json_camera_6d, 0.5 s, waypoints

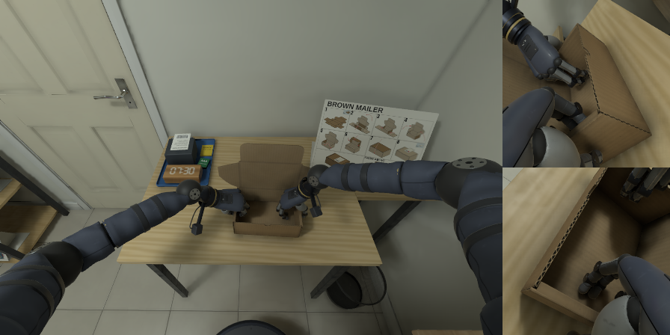R 159 176 777, 30 65 70, -94 10 32, 47, tips 15 15 124, 24 75 124, 6 78 125, -10 41 64, -21 39 58. L -48 162 758, 13 46 88, -99 11 8, 12, tips 16 -30 124, 23 -57 125, 6 -57 125, -10 -43 58, -22 -41 53. Base. Head 0 48. Camera 718, 0 -67 -74
{"right": {"position": [0.159, 0.176, 0.777], "rotation": [-0.139, 0.751, -0.645, -0.944, 0.097, 0.316], "gripper": 0.047, "thumb": [0.015, 0.015, 0.124], "index": [0.024, 0.075, 0.124], "middle": [0.006, 0.078, 0.125], "ring": [-0.010, 0.041, 0.064], "little": [-0.021, 0.039, 0.058]}, "left": {"position": [-0.048, 0.162, 0.758], "rotation": [0.059, 0.880, -0.471, -0.990, 0.111, 0.083], "gripper": 0.012, "thumb": [0.016, -0.030, 0.124], "index": [0.023, -0.057, 0.125], "middle": [0.006, -0.057, 0.125], "ring": [-0.010, -0.043, 0.058], "little": [-0.022, -0.041, 0.053]}, "base": [0.000, 0.000, 0.000], "head": [-0.002, 0.836]}

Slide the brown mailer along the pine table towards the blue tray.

{"right": {"position": [0.160, 0.178, 0.783], "rotation": [-0.141, 0.752, -0.644, -0.941, 0.101, 0.324], "gripper": 0.051, "thumb": [0.015, 0.015, 0.124], "index": [0.024, 0.086, 0.125], "middle": [0.006, 0.077, 0.125], "ring": [-0.010, 0.041, 0.065], "little": [-0.021, 0.040, 0.058]}, "left": {"position": [-0.048, 0.163, 0.763], "rotation": [0.061, 0.875, -0.480, -0.990, 0.115, 0.084], "gripper": 0.000, "thumb": [0.016, -0.038, 0.123], "index": [0.023, -0.057, 0.124], "middle": [0.006, -0.057, 0.125], "ring": [-0.010, -0.042, 0.058], "little": [-0.021, -0.041, 0.052]}, "base": [0.007, 0.000, 0.000], "head": [-0.004, 0.838]}
